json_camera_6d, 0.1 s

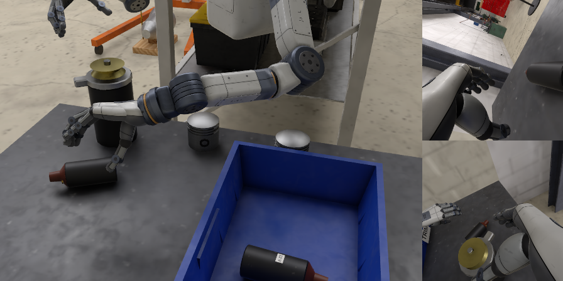R -295 -286 1050, 56 82 -16, -77 43 -47, 96, tips 15 -12 123, 21 106 124, 4 106 125, -13 107 122, -28 104 102. L -224 23 856, -52 84 17, 83 54 -16, 72, tips 15 -4 124, 21 -90 125, 4 -91 125, -13 -91 122, -28 -91 109. Camera 627, 0 -83 -55
{"right": {"position": [-0.295, -0.286, 1.050], "rotation": [0.318, -0.387, -0.866, -0.768, 0.431, -0.474], "gripper": 0.096, "thumb": [0.015, -0.012, 0.123], "index": [0.021, 0.106, 0.124], "middle": [0.004, 0.106, 0.125], "ring": [-0.013, 0.107, 0.122], "little": [-0.028, 0.104, 0.102]}, "left": {"position": [-0.224, 0.023, 0.856], "rotation": [0.220, -0.056, 0.974, 0.826, 0.542, -0.155], "gripper": 0.072, "thumb": [0.015, -0.004, 0.124], "index": [0.021, -0.090, 0.125], "middle": [0.004, -0.091, 0.125], "ring": [-0.013, -0.091, 0.122], "little": [-0.028, -0.091, 0.109]}}

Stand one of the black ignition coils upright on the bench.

{"right": {"position": [-0.295, -0.286, 1.050], "rotation": [0.318, -0.387, -0.866, -0.768, 0.431, -0.474], "gripper": 0.096, "thumb": [0.015, -0.012, 0.123], "index": [0.021, 0.106, 0.124], "middle": [0.004, 0.106, 0.125], "ring": [-0.013, 0.107, 0.122], "little": [-0.028, 0.104, 0.102]}, "left": {"position": [-0.229, 0.017, 0.868], "rotation": [0.354, 0.022, 0.935, 0.772, 0.558, -0.305], "gripper": 0.072, "thumb": [0.015, -0.003, 0.124], "index": [0.021, -0.090, 0.125], "middle": [0.004, -0.090, 0.125], "ring": [-0.013, -0.091, 0.122], "little": [-0.028, -0.093, 0.108]}}
